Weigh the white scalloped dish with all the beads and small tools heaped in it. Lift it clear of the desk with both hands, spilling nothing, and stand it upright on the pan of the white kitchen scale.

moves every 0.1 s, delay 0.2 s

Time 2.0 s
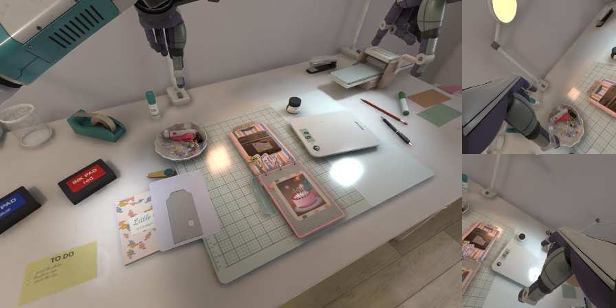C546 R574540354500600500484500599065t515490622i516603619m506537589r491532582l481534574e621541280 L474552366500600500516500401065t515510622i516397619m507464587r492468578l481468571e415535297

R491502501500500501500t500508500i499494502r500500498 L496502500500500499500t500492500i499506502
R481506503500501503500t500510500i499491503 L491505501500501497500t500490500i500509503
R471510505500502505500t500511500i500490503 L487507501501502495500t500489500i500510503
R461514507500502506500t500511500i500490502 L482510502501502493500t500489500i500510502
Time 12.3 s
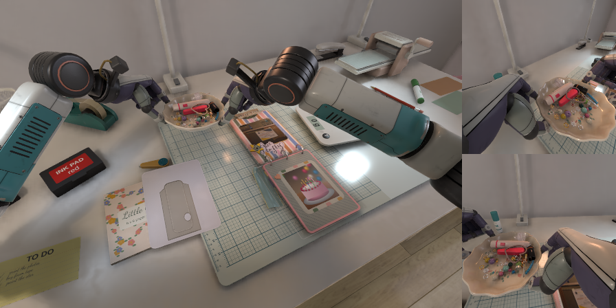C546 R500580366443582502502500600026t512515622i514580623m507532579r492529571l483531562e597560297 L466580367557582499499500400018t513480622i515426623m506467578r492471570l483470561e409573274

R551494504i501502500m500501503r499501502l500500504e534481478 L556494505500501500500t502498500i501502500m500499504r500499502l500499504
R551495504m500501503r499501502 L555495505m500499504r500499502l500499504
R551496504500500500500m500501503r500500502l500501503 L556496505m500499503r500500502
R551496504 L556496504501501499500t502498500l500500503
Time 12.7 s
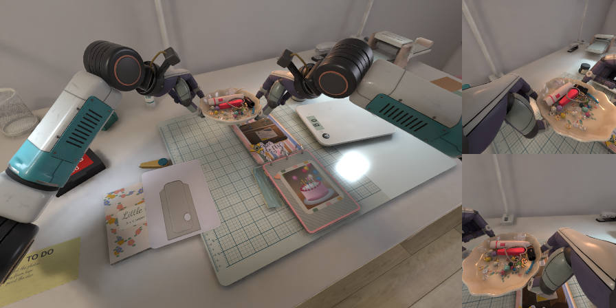C546 R522578369443582502503500600029t512514621i515581623m507534581r492530573l482531566e612552287 L489578369557582498498499400019t513480622i515426623m507466581r492470573l482468565e422573283

R551496505m499500502r500500501 L556496504m500499502r500500501
R551497505 L555497505500501500500l500500502
R552498504 L556498505500501500500i500502500
R552498504500501500500 L556498505501501500500e538487513
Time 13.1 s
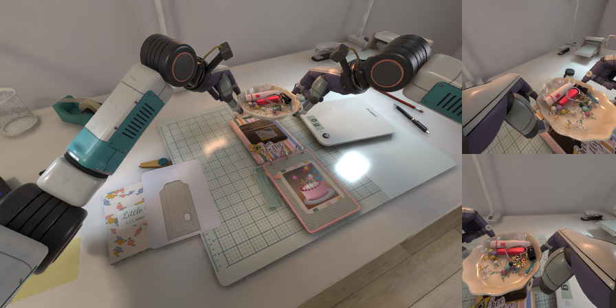C546 R545577371443582502503500600030t513514621i515582623m506535584r492531575l482532567e621545277 L512577372557582498498500400019t513480622i515425623m507465583r492469575l482469567e438571290

R551499504 L556499504m500500501e531479515
R550501505 L556500504e527471516
R550503505r500500499 L555502504500501499500e529467516
R549504504 L554504504i501502500r500500501l501499501e532467513
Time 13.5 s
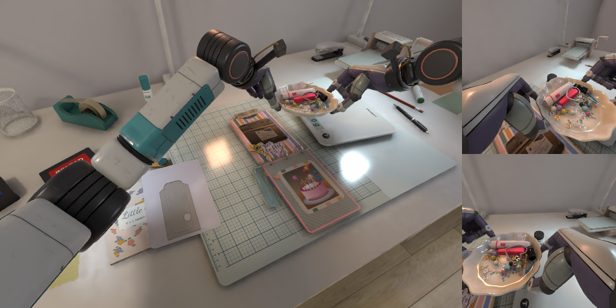C546 R568577373443582502504500600030t513514621i515582623m506535584r492531576l482532568e626540271 L535577374557582498497500400020t513480622i514425623m507465584r492469576l482469568e452563296

R546507504 L551506504e536468510
R539509504m500500499 L543509503501501500500e535473505
R530512502500500500500 L534511502l500500501e531480501
R518514501 L523512501e524487499
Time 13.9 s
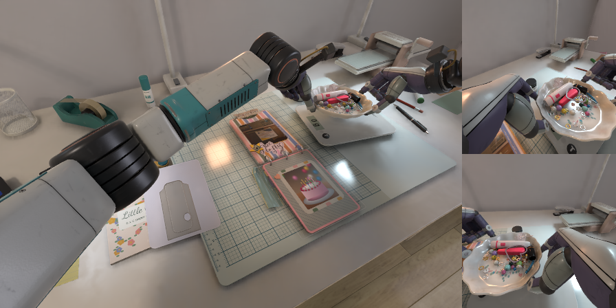C546 R590580375443582502504500600030t513514621i515582623m506535584r492531575l482532568e627540268 L556580377557582497496499400020t513480622i514425623m507465585r492469577l482468568e466550300

R510514501 L514513501e516492499
R504512501 L508511500e509496499
R500509500 L505509499e505499499
R498506500 L503506499e503498499
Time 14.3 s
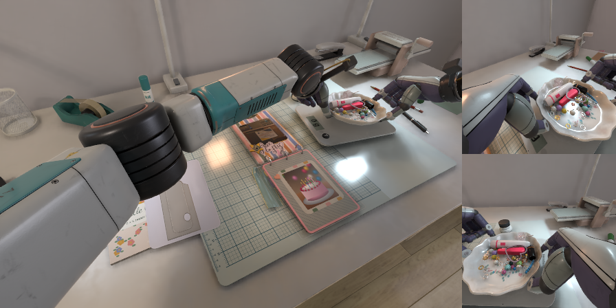C546 R598587376443582502505500600030t513514621i515582623m506535583r492531575l482532568e626542269 L564587378557582497495500400019t513480622i514425623m507465585r492469577l482468569e473546300

R498504499 L502503499e502498500
R498502499 L502501498e502498500
hold
Ri501499500
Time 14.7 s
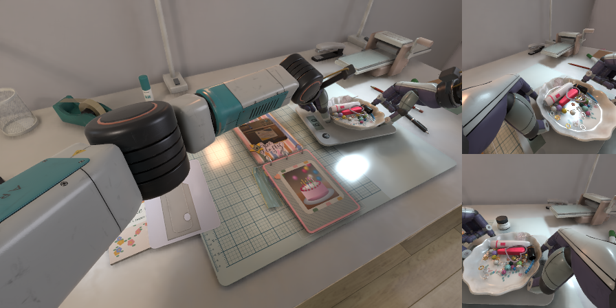C546 R598590376443582503505500600030t513514621i515582623m506535583r492531575l482532568e626543269 L564590378557582497495500400019t513479622i514425623m507465585r492469577l482468569e474546300

hold
Rt501500500r500500499l501500500
R499500500t501499500 L501499499
R501500500i500501500 L499499499
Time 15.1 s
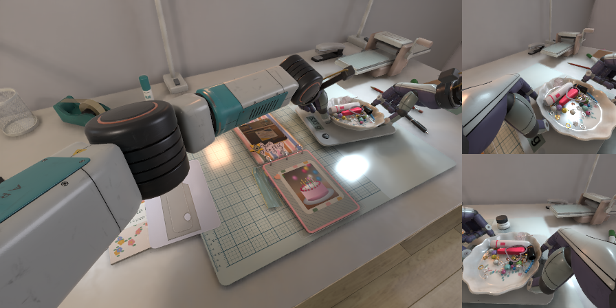C546 R598590376443582502505500600029t514514621i515581623m506535583r492531575l482532568e626543269 L564590378557582497495500400019t514479622i514425623m507465585r492469577l482468569e474546300

R504499499t501499501 L496499499
R507498499t500499501l500500501 L493499500t501500500i501501500m500499500
R510496499t500494501i500506499m500500501r500500501l500500502 L490496501t500507501i500493500m500499501
R512492499t500485501i500514498m500501502r500500502l500501502 L487491501t500521502i500480498l500500501
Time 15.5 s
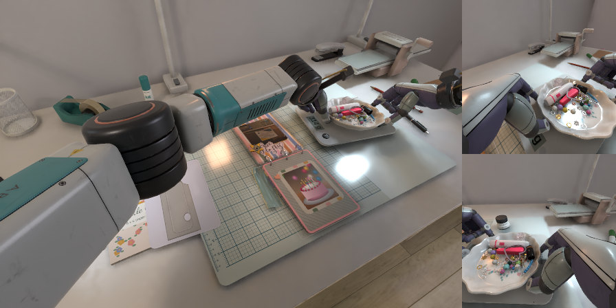C546 R599590376443582502504500600031t515513622i515582623m506535583r492531575l482532567e626543269 L563590377557582497495500400018t514479622i515426623m507465585r492469577l482468569e471546300

R514484499t500479500i500519496m500501503r500500502l500501502 L485483500t501525501i500473496m500499502r500500501l500499502e480487507
R515476499t500483499i500515496l500501502 L484477500t501523499i501478496e478481508
R515469499 L485470501e480481506
R513467499 L487468500e483483505
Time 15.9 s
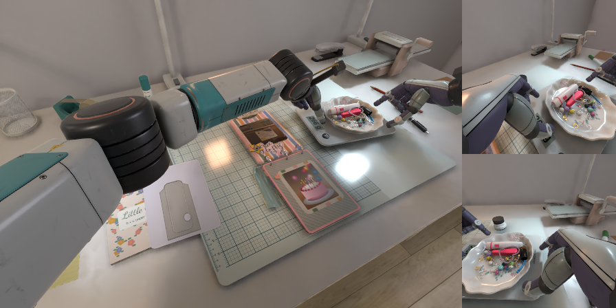C546 R605585376443582502504500600056t515496623i515598620m506536586r492531577l482532569e627541269 L557585378557582498495500400051t515500624i515404621m507464586r492469578l482468570e463542303

R510471499 L490470500t500503499
R507477499 L492476500
R505483499 L495484500
R503489499 L497490500e497490501
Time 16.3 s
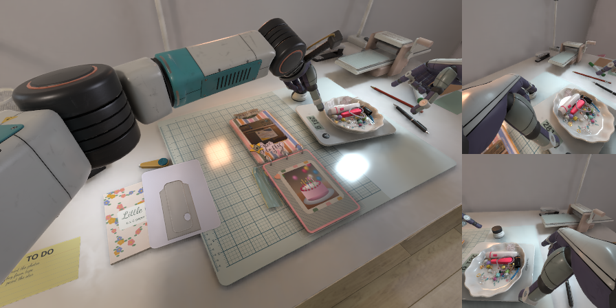C546 R610572375443582502504500600064t515490622i515603619m506536586r492531578l482532570e627537269 L552572378557582497495500400065t515510622i516397619m507463587r492469578l482467570e457535304

L499495500e499492501
R500499500
hold
L500499499
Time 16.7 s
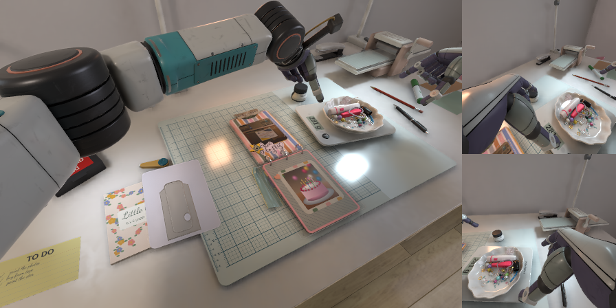C546 R611569375443582502504500600064t515490622i515603619m506536586r492531578l482532570e627537269 L551568378557582497495500400065t515510622i516397619m507463587r492469578l482467570e456533305

hold
hold
hold
R499499499 L499500500
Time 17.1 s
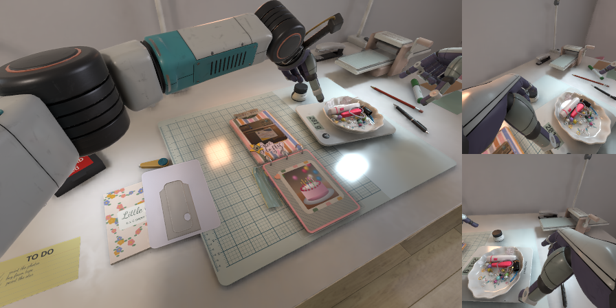C546 R611569375443582502504500600064t515490622i515603619m506536586r492531578l482532570e627537269 L551568378557582497495500400065t515510622i516397619m507463587r492469578l482467570e456532305

hold
hold
hold
hold
hold
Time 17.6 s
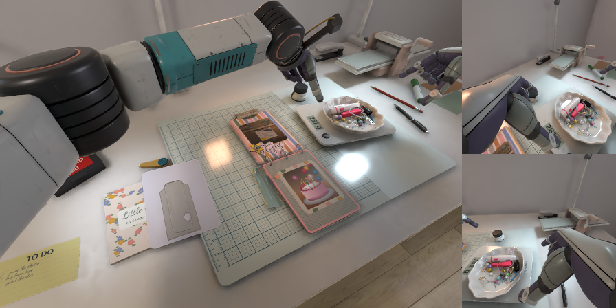C546 R611569375443582502504500600064t515490622i515603619m506536586r492531578l482532570e627537269 L551569378557582497495500400065t515510622i516397619m507463587r492469578l482467570e456533305

hold
hold
R499499500
hold
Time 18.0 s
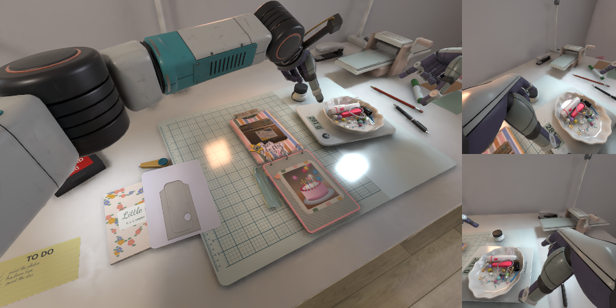C546 R611569375443582502504500600064t515490622i515603619m506536586r492531578l482532570e627537269 L551569378557582497495500400065t515510622i516397619m507463587r492469578l482467570e456533305

hold
hold
hold
hold
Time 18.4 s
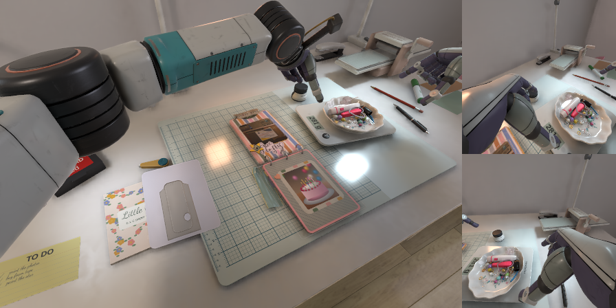C546 R611569375443582502504500600064t515490622i515603619m506536586r492531578l482532570e627537269 L551569378557582497495500400065t515510622i516397619m507463587r492469578l482467570e456533305

done
